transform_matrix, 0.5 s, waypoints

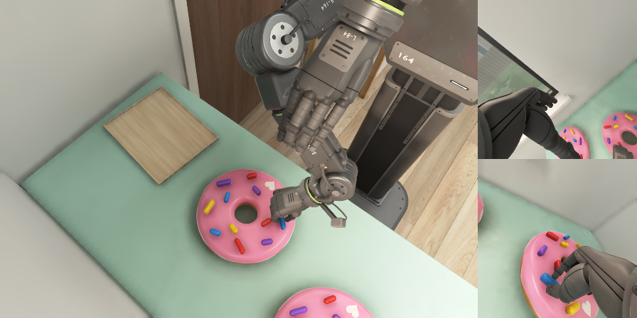R 486 -89 867, 0 0 -100, 71 -70 0, 6, tips 13 26 105, 13 50 106, 6 38 53, -8 36 47, -18 35 43. L 516 -89 1324, 0 0 -100, -100 0 0, 81, tips 13 10 103, 18 -89 104, 3 -90 105, -11 -90 102, -24 -88 86. Base. Camera 783 14 1683, -38 -31 -87, -63 77 1
right matrix: 0.705 0.710 0.000 0.486 0.710 -0.705 -0.002 -0.089 -0.001 0.001 -1.000 0.867; gripper: 0.006; thumb: 0.013 0.026 0.105; index: 0.013 0.050 0.106; middle: 0.006 0.038 0.053; ring: -0.008 0.036 0.047; little: -0.018 0.035 0.043
left matrix: 0.001 -1.000 -0.004 0.516 -1.000 -0.001 0.001 -0.089 -0.001 0.004 -1.000 1.324; gripper: 0.081; thumb: 0.013 0.010 0.103; index: 0.018 -0.089 0.104; middle: 0.003 -0.090 0.105; ring: -0.011 -0.090 0.102; little: -0.024 -0.088 0.086
base: 0.000 0.000 0.000

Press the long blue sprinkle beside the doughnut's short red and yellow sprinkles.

right matrix: 0.481 0.877 0.002 0.451 0.877 -0.481 0.001 -0.119 0.002 0.001 -1.000 0.916; gripper: 0.025; thumb: 0.013 0.013 0.105; index: 0.013 0.066 0.105; middle: 0.006 0.036 0.059; ring: -0.008 0.034 0.052; little: -0.018 0.033 0.047
left matrix: 0.001 -1.000 -0.003 0.515 -1.000 -0.001 0.001 -0.089 -0.001 0.003 -1.000 1.325
